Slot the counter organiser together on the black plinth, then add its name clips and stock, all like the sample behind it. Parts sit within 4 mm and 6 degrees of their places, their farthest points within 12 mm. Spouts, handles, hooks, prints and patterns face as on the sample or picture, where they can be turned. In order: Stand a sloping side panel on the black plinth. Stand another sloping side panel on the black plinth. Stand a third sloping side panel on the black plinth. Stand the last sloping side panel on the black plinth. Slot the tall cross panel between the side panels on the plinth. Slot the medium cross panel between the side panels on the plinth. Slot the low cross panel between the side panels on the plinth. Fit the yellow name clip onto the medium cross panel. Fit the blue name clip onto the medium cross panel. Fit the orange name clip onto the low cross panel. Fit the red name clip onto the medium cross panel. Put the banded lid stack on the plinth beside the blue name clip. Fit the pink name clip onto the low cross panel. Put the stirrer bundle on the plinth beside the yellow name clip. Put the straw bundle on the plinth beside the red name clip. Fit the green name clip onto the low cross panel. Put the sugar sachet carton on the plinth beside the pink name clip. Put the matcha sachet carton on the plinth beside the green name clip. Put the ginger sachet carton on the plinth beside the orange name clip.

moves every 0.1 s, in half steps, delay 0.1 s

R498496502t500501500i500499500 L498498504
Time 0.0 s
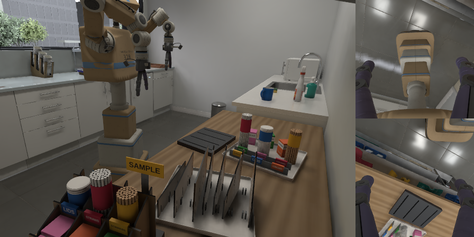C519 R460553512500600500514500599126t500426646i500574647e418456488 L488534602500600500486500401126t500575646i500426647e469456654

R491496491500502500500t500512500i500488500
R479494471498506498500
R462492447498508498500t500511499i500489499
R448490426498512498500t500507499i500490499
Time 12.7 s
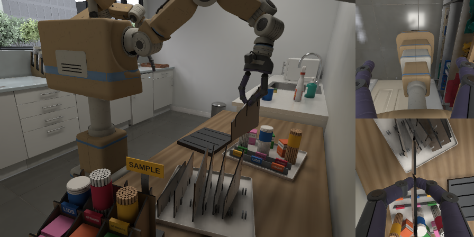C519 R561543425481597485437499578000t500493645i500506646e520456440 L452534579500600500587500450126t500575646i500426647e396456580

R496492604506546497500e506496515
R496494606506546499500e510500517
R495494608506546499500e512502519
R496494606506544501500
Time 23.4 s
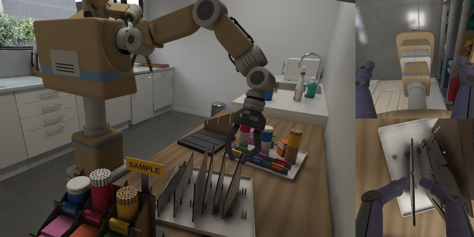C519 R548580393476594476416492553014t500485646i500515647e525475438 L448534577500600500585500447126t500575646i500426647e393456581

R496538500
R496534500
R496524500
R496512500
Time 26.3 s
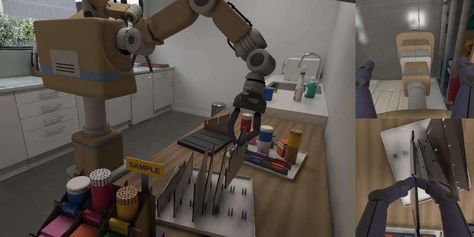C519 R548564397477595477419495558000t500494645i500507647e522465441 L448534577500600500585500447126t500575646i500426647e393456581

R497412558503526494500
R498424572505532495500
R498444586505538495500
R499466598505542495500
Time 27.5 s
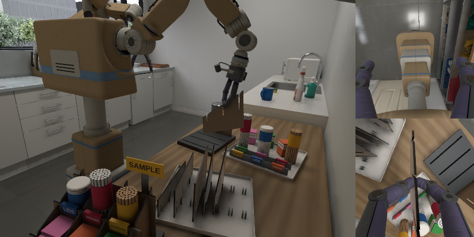C519 R549554456479598503492495600000t500494645i500507647e514451445 L449534577500600500585500447126t500575646i500426647e393456580

R497540594506542503500e534544500
R497540594506542503500
R497540592506542503500
R499540593505542505500
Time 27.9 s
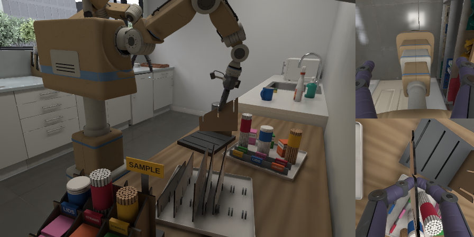C519 R550564477479597513524492597000t500494645i500507647e521461444 L449534577500600500585500447126t500575646i500426647e393456581

R499542595507542507500
R497542594507542507500
R498544590505540507500e532554534
R499542578505536507500e527542541
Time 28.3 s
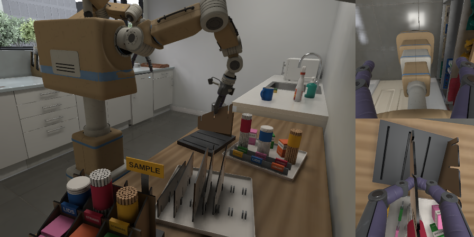C519 R550574498480595523553491584000t500494645i500507647e529474447 L449534577500600500585500447126t500575646i500426647e393456581

R496542554505526505500
R497538528504512502500
R497522510502504500500
hold
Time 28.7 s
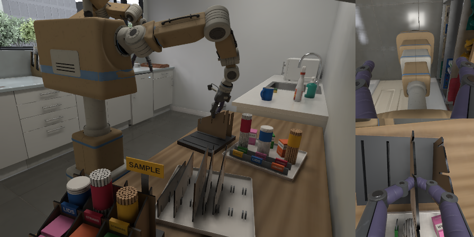C519 R550584509480594528566492575000t500494645i500507647e533481454 L449534577500600500585500447126t500575646i500426647e393456581

R496496498
R496496498
hold
R496498498502500498500 L496498500
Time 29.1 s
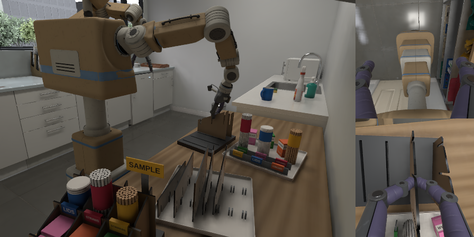C519 R550584509480594528566491575000t500494645i500507647e534482455 L449534577500600500585500447126t500575646i500426647e393456581

R496502498502500496500
R498504498
R498506498
R496510500
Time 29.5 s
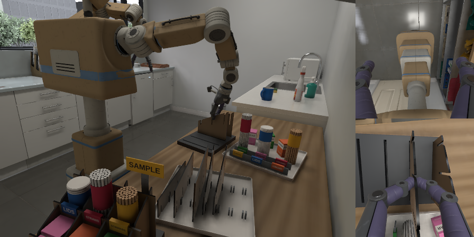C519 R550585509482594529566489575000t500494645i500507647e534483454 L449534577500600500585500447126t500575646i500426647e393456581

R496512500t500527483i500457466
R496516498
R496522498
R496524498
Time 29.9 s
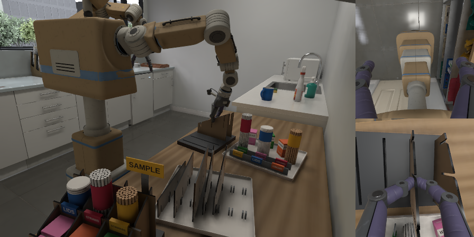C519 R550589509482594529566489575000t500494645i500507646e534485455 L448534577500600500585500447126t500575646i500426647e393456581

R496522498
R496522496t500528482i500458468
R495520493
R495510493
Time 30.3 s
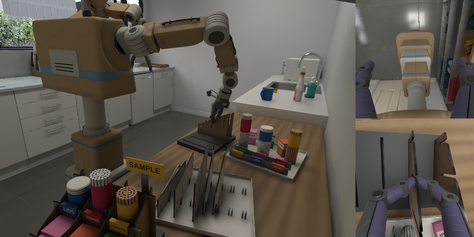C519 R550590510482594530565488575000t500495644i500508646e535486457 L448534577500600500585500447126t500575646i500426647e394456580

R495500493
R495500493
hold
R495500495
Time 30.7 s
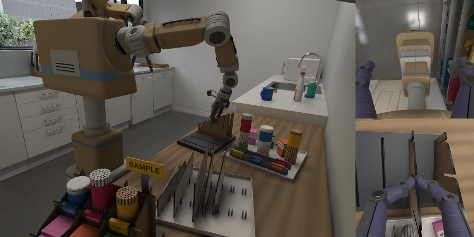C519 R550590509482594530566489575000t500495644i500508646e535485456 L449534577500600500585500447126t500575646i500426647e394456580

hold
Rt500521487i500466478
Rt500508497i500487495
Rt500499500i500501500
Rt500497500i500503500
Rt500495500i500504500
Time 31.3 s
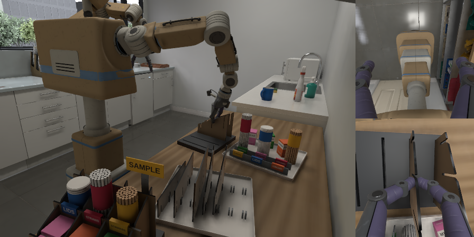C519 R550590509482594530566489575000t500493645i500510647e535485456 L449534577500600500585500447126t500575646i500426647e393456580

Rt500492501i500505500
Rt500492501i500505500
Rt500495501i500503500
hold
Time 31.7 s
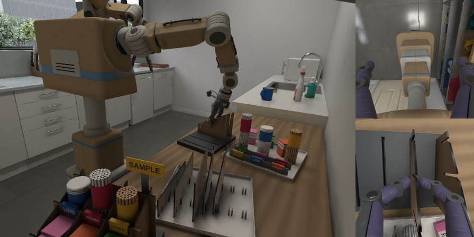C519 R550591509482594529566489575013t500485646i500515647e535486456 L449534577500600500585500447126t500575646i500426647e393456581

hold
R498494498
hold
R496492498
R496476498
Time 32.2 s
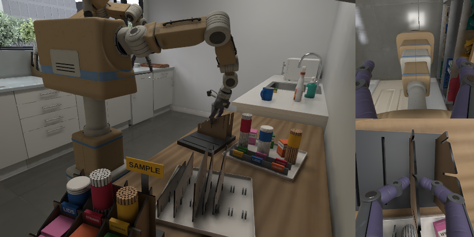C519 R550590509482594529566489575015t500484646i500515647e535485456 L449534577500600500585500447126t500575646i500426647e393456581

R496454498
R495438491500496498500
R492432481500488498500
R489446456499474494500
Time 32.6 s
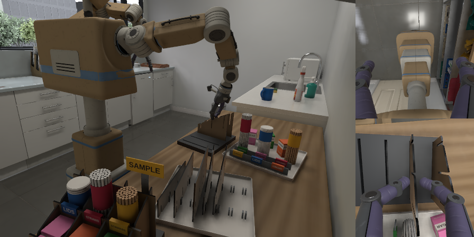C519 R550582508482594529565489575015t500484646i500515647e533482451 L449534577500600500585500447126t500575646i500426647e393456581

R486466430497460490500e479466471
R482480411497448488500
R479484401495442487500
R478488397495440489500
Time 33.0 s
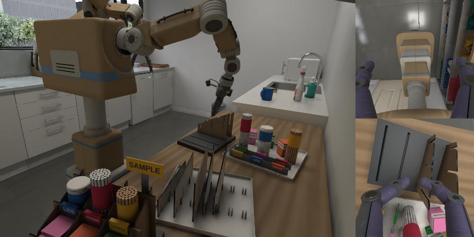C519 R548574495482595524540485590015t500484646i500515647e528475444 L449534577500600500585500447126t500575646i500426647e393456580

R478488395497438492500
R480488395497438492500
R480488395497436494500
R480490399496438496500e483464510
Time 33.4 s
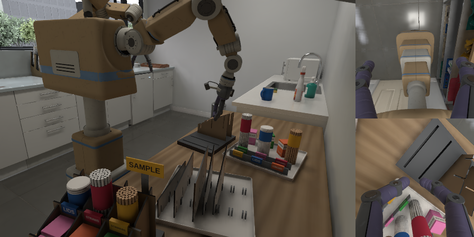C519 R544572472481597513495486599015t500484646i500515647e521464440 L449534577500600500585500447126t500575646i500426647e393456580

R480490397496438496500e486466515
R480488399498438500500
R480488399498436502500
R480488397498436502500
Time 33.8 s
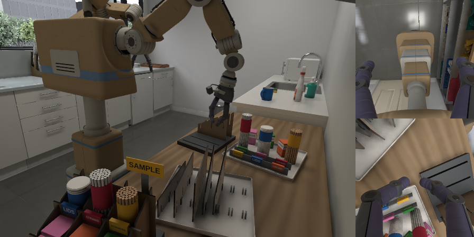C519 R540571449479598503451487586015t500484646i500515647e517457441 L449534577500600500585500447126t500575646i500426647e393456581

R480488397498436502500
R480490399498438504500
R481490405497442506500
R484490426497454506500
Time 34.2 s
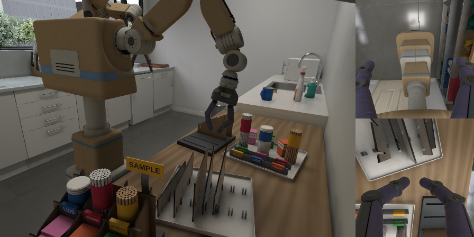C519 R536569427479597491417487554015t500484646i500515647e515454443 L449534577500600500585500447126t500575646i500426647e393456581

R490492450500468504500
R493496473500484502500
hold
R496496500498500500500
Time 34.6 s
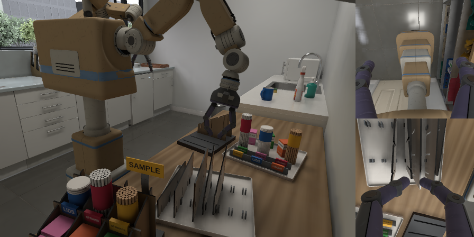C519 R534568414478597486406484531015t500484646i500515647e516454443 L449534577500600500585500447126t500575646i500426647e393456581

hold
R498500500
R496516500
R496534500
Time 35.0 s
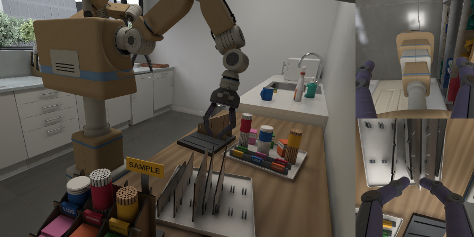C519 R534568414478596485406484531015t500484646i500515647e516454443 L449534577500600500585500447126t500575646i500426647e393456581

R496540500498500498500
R496538500
R496532502
R496524502
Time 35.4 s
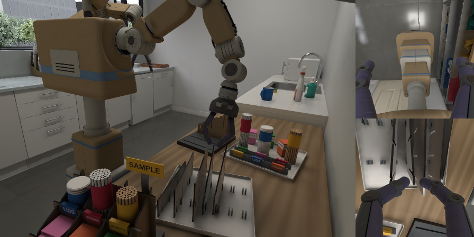C519 R534577414479596484406485531015t500484646i500515647e519460441 L449534577500600500585500447126t500575646i500426647e393456581

R496512500
hold
hold
Rt500505500i500495500
hold
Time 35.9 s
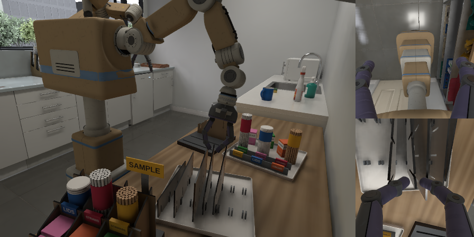C519 R534581414479596484406485531015t500484646i500515647e521463440 L449534577500600500585500447126t500575646i500426647e393456581

Rt500505500i500495500
Rt500505500i500495500
Rt500505500i500495500
Rt500505500i500495500
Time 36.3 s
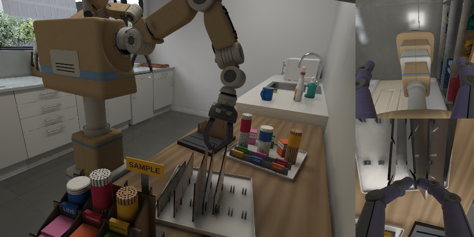C519 R534580415479596484406485531004t500490646i500510647e521463440 L449534577500600500585500447126t500575646i500426647e393456581

Rt500505497i500491496
Rt500516491i500475485
Rt500526483i500462472
Rt500528481i500460469
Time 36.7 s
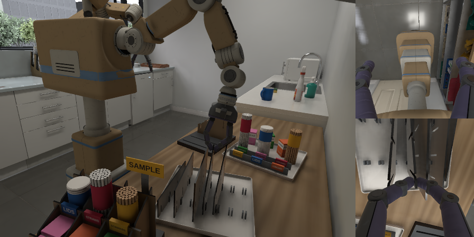C519 R534580415479596484406485531000t500492646i500508646e521463440 L449534577500600500585500447126t500575646i500426647e393456581

R496494500t500528481i500460469
R496484500t500527482
R498472500
R498464500t500527483
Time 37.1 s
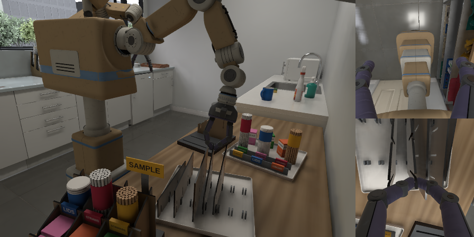C519 R534579414479596484406485531000t500494645i500507646e520462441 L449534577500600500585500447126t500575646i500426647e393456581

R496462500
R496474500
R496490500
hold
